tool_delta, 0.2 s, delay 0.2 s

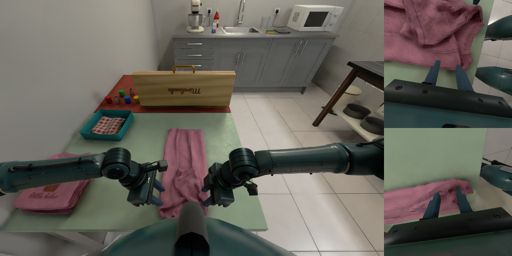R 46 504 206, -38 93 0, 0 0 -100, 36. L -107 508 209, 37 93 0, 0 0 -100, 36. Base. Head 0 43. Camera 1349, 0 68 73, 100 0 0

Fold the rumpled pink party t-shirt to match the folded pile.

R506500515 L495500515500500500500 B500500500
